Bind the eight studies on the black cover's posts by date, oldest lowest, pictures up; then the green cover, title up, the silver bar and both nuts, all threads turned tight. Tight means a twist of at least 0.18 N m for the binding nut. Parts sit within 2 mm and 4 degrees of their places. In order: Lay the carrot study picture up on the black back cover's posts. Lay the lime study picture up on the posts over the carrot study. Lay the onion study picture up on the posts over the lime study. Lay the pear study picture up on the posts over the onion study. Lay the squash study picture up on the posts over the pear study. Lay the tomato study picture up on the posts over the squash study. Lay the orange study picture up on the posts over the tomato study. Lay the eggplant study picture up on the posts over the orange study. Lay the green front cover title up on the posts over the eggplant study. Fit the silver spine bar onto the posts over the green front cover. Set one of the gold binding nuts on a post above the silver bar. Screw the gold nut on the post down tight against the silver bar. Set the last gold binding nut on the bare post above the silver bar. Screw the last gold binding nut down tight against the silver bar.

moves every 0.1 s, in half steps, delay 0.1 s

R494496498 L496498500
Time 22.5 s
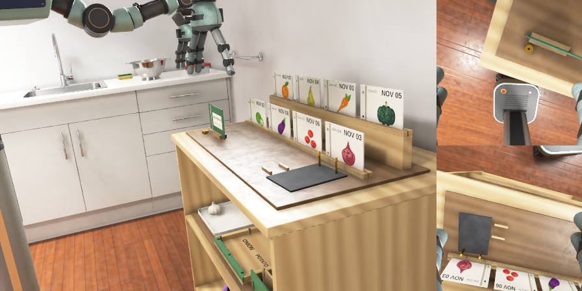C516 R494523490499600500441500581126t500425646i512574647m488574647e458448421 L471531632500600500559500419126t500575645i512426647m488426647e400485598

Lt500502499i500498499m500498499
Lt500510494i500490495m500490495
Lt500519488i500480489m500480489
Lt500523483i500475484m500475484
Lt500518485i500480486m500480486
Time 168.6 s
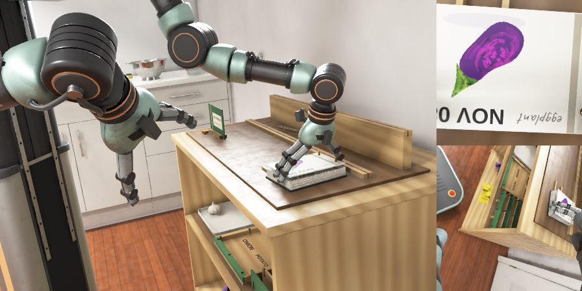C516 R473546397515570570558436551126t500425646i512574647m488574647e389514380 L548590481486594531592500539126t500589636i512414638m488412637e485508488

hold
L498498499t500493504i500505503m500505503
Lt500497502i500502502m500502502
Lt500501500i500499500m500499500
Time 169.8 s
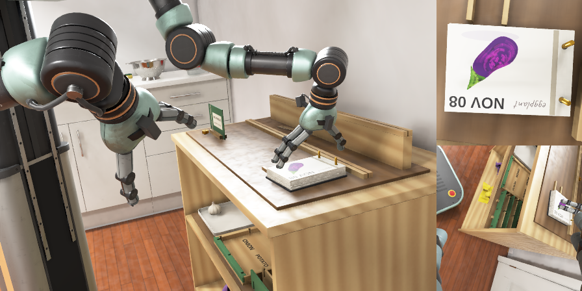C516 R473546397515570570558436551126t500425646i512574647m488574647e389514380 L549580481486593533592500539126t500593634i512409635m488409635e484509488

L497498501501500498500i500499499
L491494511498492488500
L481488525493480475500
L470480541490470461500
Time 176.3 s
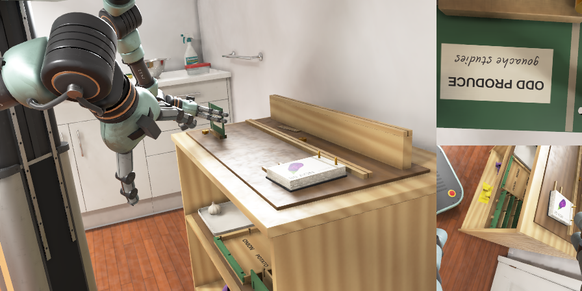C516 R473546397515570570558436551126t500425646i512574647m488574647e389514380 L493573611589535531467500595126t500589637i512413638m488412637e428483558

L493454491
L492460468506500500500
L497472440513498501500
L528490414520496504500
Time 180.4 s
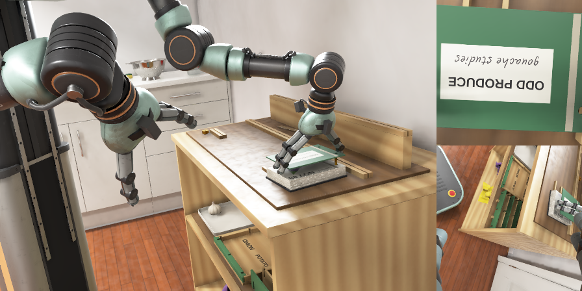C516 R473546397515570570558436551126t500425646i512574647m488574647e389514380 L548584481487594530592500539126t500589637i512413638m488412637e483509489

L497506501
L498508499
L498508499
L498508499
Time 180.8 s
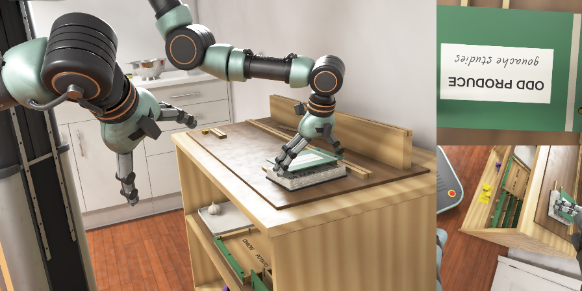C516 R473546397515570570558436551126t500425646i512574647m488574647e389514380 L548586481487594530592500539126t500589637i512413638m488412637e483509489

L498508499
L500506500t500492504i500507503
L499508502
L497508501
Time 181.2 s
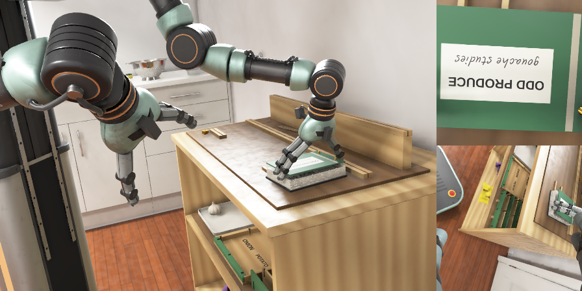C516 R473546397515570570558436551126t500425646i512574647m488574647e389514380 L548589481487594530592500539126t500589636i512414638m488412638e484509488

L497508501
L497506501
L497496501
L497496501
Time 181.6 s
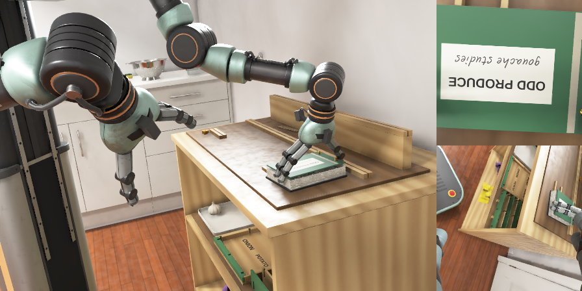C516 R473546397515570570558436551126t500425646i512574647m488574647e389514380 L548589481488595530592500539126t500590636i512414639m488412638e484509488

Lt500490505m500507503
hold
hold
hold
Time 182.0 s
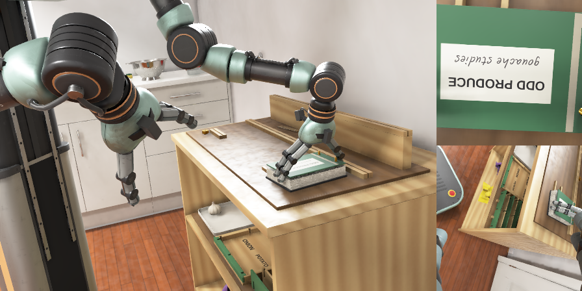C516 R473546397515570570558436551126t500425646i512574647m488574647e389514380 L548589481487594530592500539126t500589636i512414638m488412637e484509488

hold
hold
L498496499498500499500
L498498499
L497500501
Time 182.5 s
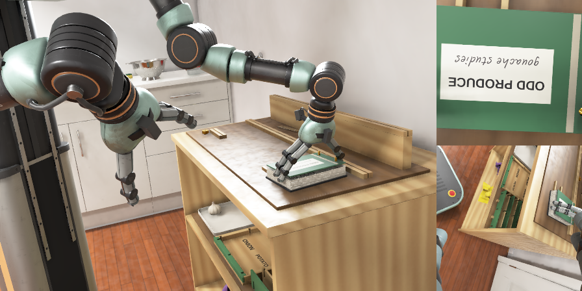C516 R473546397515570570558436551126t500425646i512574647m488574647e389514380 L548589481487595529592501539126t500589636i512414638m488412637e484509489

L497502501
L499504502
hold
hold
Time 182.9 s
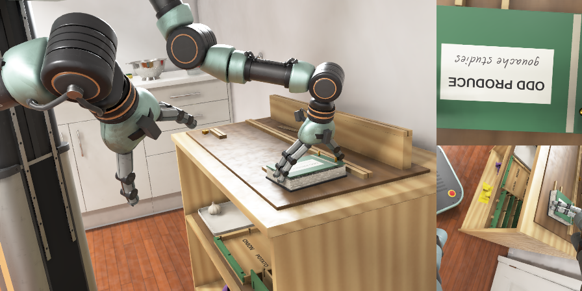C516 R473546397515570570558436551126t500425646i512574647m488574647e389514380 L548590481487595529592500539126t500589636i512414638m488412637e484509489

L498498499
hold
Lt500493504i500505503m500505503
L497498501t500498501i500502501m500502501
L497496501t500501499i500499499m500499499
L497478501502500501500t500502499i500499499m500499499
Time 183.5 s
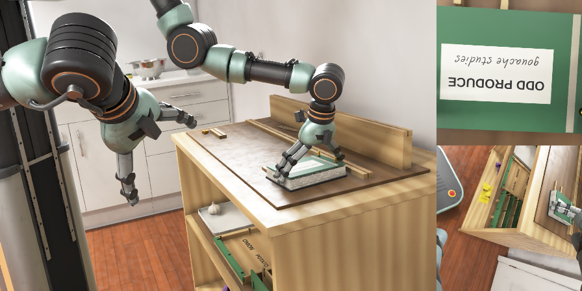C516 R473546397515570570558436551126t500425646i512574647m488574647e389514380 L548590481487595529592500539126t500589636i512413638m488411637e484509489

L500460500i500499499
L501454498504500500500
L501460498506500500500i500497498m500498499
L500476500t500501499i500496498
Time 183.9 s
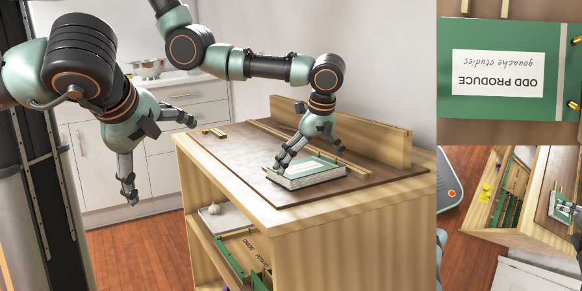C516 R473546397515570570558436551126t500425646i512574647m488574647e389514380 L548582481487594532592500539126t500591635i512412637m488410636e483509488

L500490500502500501500t500502499i500496498m500497499
Lm500498499
Lt500502499
L499494502i500499499
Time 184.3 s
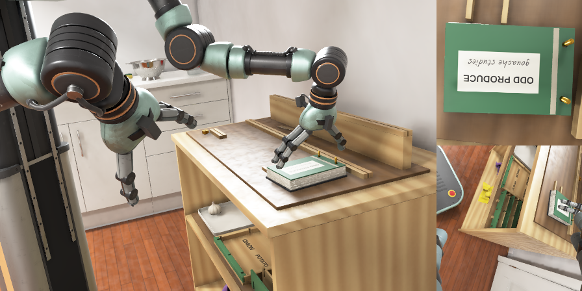C516 R473546397515570570558436551126t500425646i512574647m488574647e389514380 L549581481487593533592500539126t500593634i512408635m488408635e483509488

L499480502
L497466501
L497462501
L497466501
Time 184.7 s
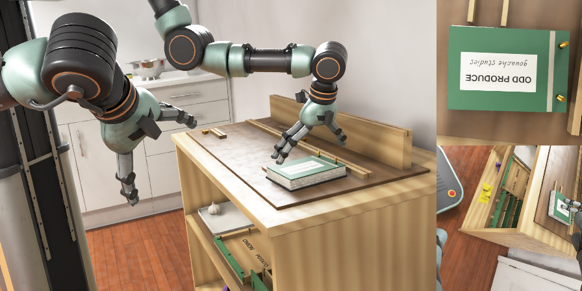C516 R473546397515570570558436551126t500425646i512574647m488574647e389514380 L549575481487594533592499539126t500593633i512408634m488408635e482510489

L497480501
hold
hold
hold
B497503497
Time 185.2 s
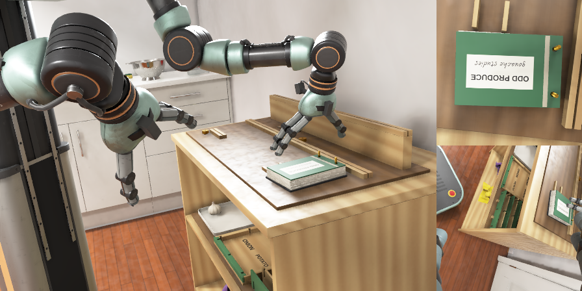C516 R473546397515570570558436551126t500425646i512574647m488574647e389514380 L549573481487594533592500539126t500593633i512408634m488408635e482510489

B491508492
B484515486
B477521481
B471527475
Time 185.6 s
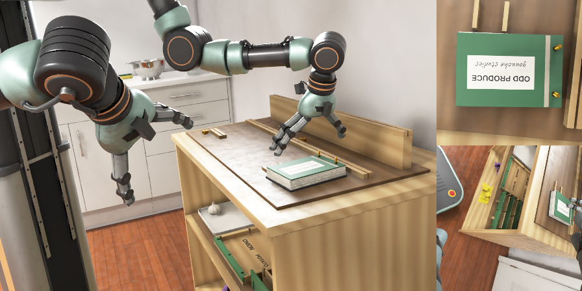C516 R469546400517569570559436549126t500425646i512574647m488574647e382514388 L547573482487593534593500536126t500593633i512408634m488408635e480510494

B466533470
B462537466
B457542462
B453545458
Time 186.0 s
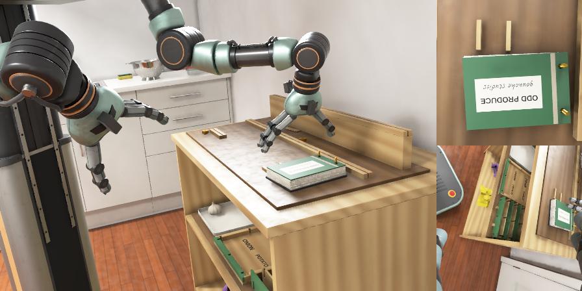C516 R454546416524570568564436543126t500425646i512574647m488574647e368514411 L540573490491593535597500526126t500593633i512408634m488408635e475510507

L498498504 B451548456
B450549454
B450550454
B450550454
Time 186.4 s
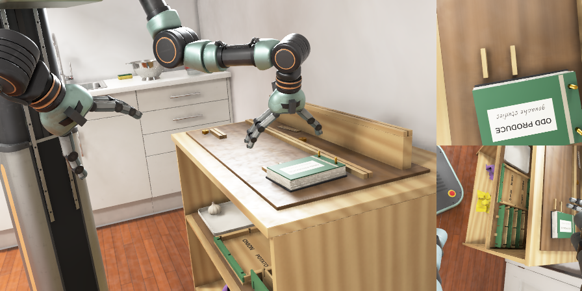C516 R439546436532570564569436535126t500425646i512574647m488574647e352514445 L534572499495593535599499514126t500593633i512408634m488408635e471510525

B451549456
B452548457
B453546458
B457542461
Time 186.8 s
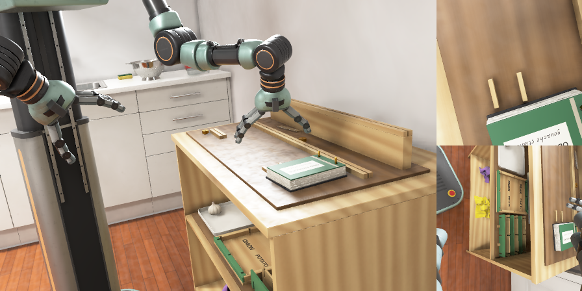C516 R425546463541570559573436525126t500425646i512574647m488574647e341514480 L528573511500593536600500500126t500593633i512408634m488408635e470510544

B461537465
B465533468
B471527474
B476522479
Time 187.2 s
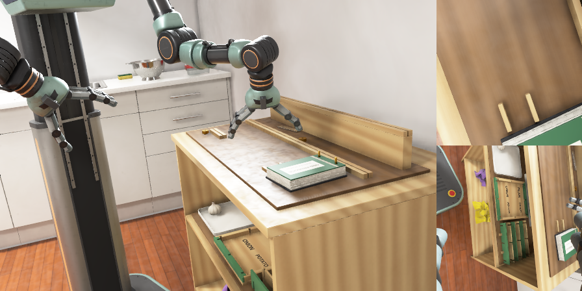C516 R418546480546570555575436518126t500425646i512574647m488574647e336514505 L525572518504594535600500491126t500593633i512408634m488408635e470510557

B482517485
B489511490
hold
hold
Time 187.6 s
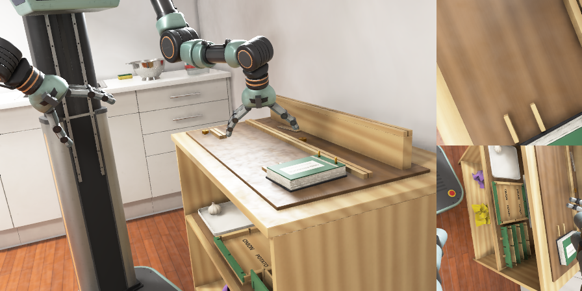C516 R416546488548570553576436515126t500425646i512574647m488574647e335514515 L524573522505594535599500487126t500593633i512408634m488408635e470510562

hold
hold
hold
hold
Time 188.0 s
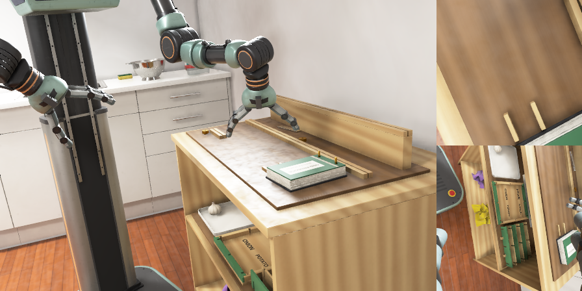C516 R416546486548570553576436515126t500425646i512574647m488574647e335514514 L524573521505593535599500487126t500593633i512408634m488408635e470510562

hold
hold
hold
hold
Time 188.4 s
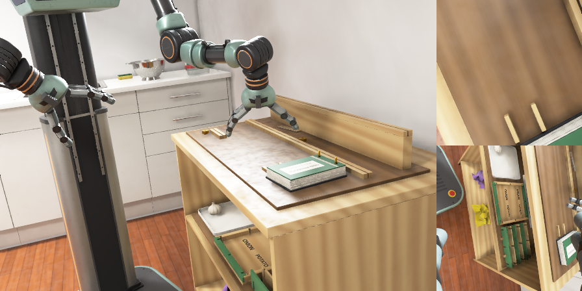C516 R416546487548570553576436515126t500425646i512574647m488574647e335514514 L524573522505594535599500487126t500593633i512408634m488408635e470510562

hold
L507500525497484497500t500490507i500509507m500508506
L516502550493468495500t500487509i500512509m500511508
L526504576492454494500t500487509i500512509m500512508
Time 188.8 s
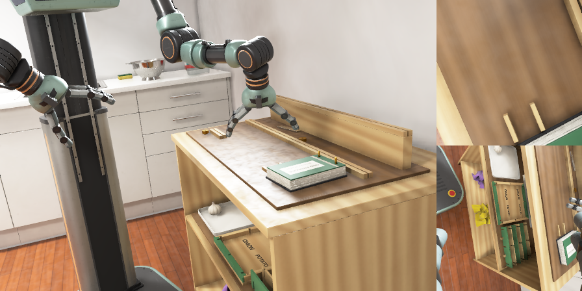C516 R416546487548570553575436515126t500425646i512574647m488574647e335514514 L525573524504594534600498495126t500590636i512411637m488410637e472511566

L532506589490442492500t500488507i500513508m500514508
L537506594490436492500t500489504i500514505m500513505
L535506593490438492500t500490503i500508503m500511504
L535506593491436490500t500494501i500505501m500503502
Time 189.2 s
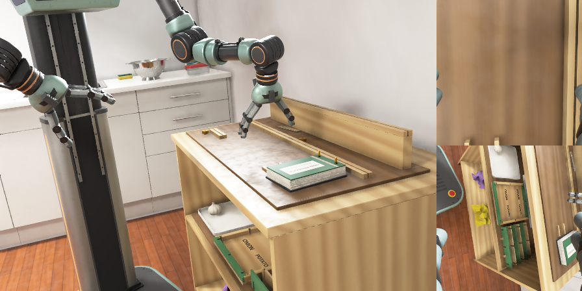C516 R416546487548570553576436515126t500425646i512574647m488574647e335514514 L532574543496596528593493536126t500574645i512427646m488426646e480509586

L532508589491436490500t500503499m500502501
L532508589493438491500i500505502m500505502
L534510590493438491500t500501500i500502500m500503500
L534510588491436490500t500496501i500502500m500501500
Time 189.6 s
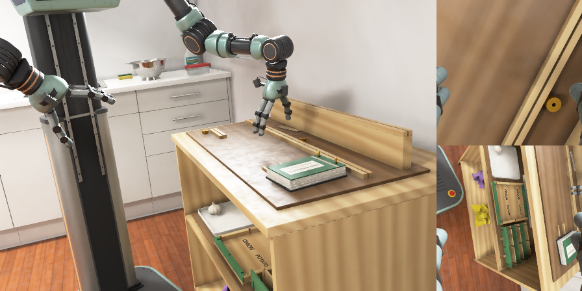C516 R416546487548570553576436515126t500425646i512574647m488574647e335514514 L539577562492598520566491574126t500575645i512431647m488431648e487502605

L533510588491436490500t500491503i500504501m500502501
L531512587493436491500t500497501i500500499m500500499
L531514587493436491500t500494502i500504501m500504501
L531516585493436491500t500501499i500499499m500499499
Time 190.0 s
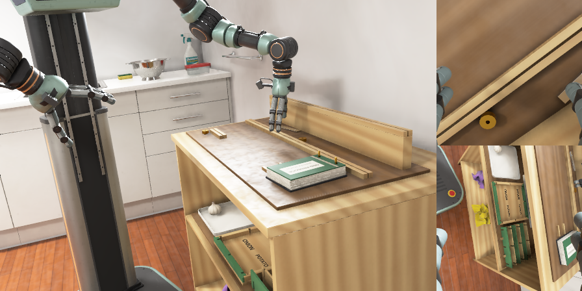C516 R416546487548570553576436515126t500425646i512574647m488574647e335514514 L546580580492599510524492597119t500569647i512433647m488432648e491493620

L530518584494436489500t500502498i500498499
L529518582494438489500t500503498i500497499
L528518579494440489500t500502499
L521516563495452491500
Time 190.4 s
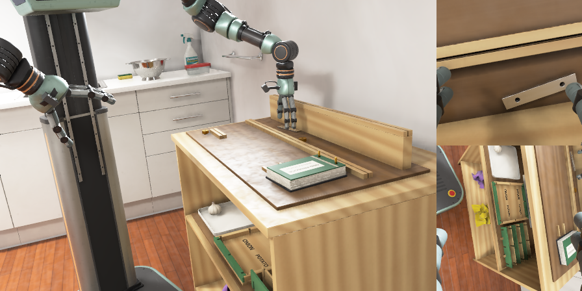C516 R416546487548570553576436515126t500425646i512574647m488574647e335514514 L553584597496600502478497597121t500570645i512432647m488432647e493486627

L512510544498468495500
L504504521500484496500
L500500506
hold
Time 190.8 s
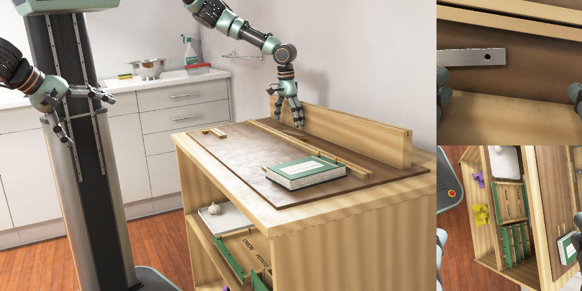C516 R416546487548570553576436515126t500425646i512574647m488574647e335514514 L556586605500600500458500591122t500570645i512431647m488431647e493485628

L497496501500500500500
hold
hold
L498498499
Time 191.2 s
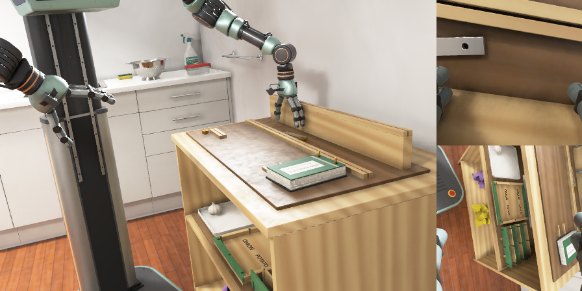C516 R416546487548570553576436515126t500425646i512574647m488574647e335514514 L556586605500600500458500591122t500570645i512431647m488431647e493485629

hold
L498480499
L497448501
L497428501
L496428500
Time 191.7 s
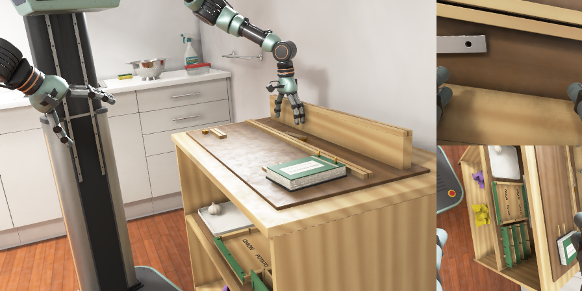C516 R416546487548570553576436515126t500425646i512574647m488574647e335514514 L556580605500600501458500591122t500570645i512431647m488431647e496476634

L496448498
L496474498
hold
hold
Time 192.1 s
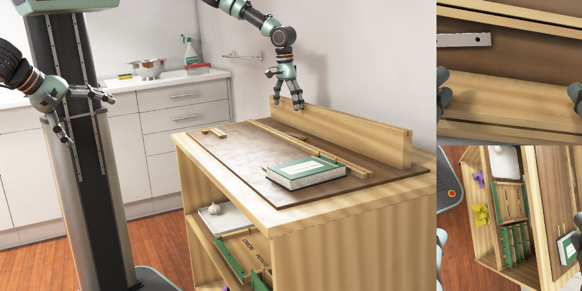C516 R416546487548570553576436515126t500425646i512574647m488574647e335514514 L556571605500600500458500591122t500570645i512431647m488431647e499467637

hold
hold
hold
L496496500
hold
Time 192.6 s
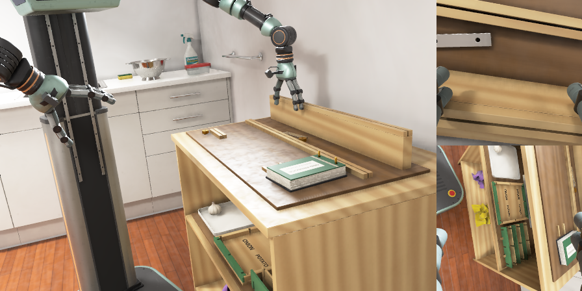C516 R416546487548570553576436515126t500425646i512574647m488574647e335514514 L556571605500600500458500591122t500570645i512431647m488431647e499467637

hold
hold
L492514473500496500500
L487532444498492499500
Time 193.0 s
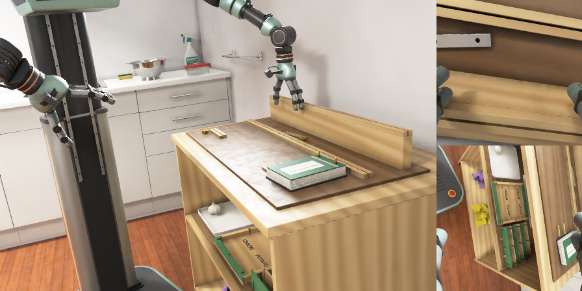C516 R416546487548570553576436515126t500425646i512574647m488574647e335514514 L555574602500600500456500590122t500570645i512431647m488431647e498469636

L496548418498486499500
L509556411501482498500
L519550423501482498500
L521538446500486500500
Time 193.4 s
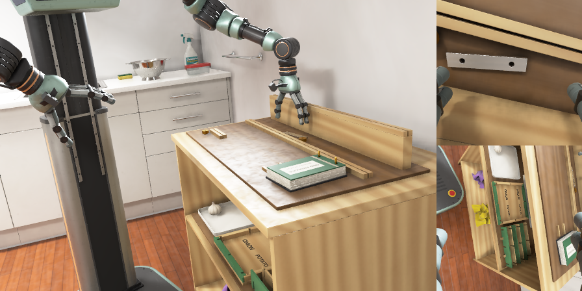C516 R416546487548570553576436515126t500425646i512574647m488574647e335514514 L558584585500600500446500584122t500570645i512431647m488431647e493491621

L513518475502492501500
hold
hold
L497496503
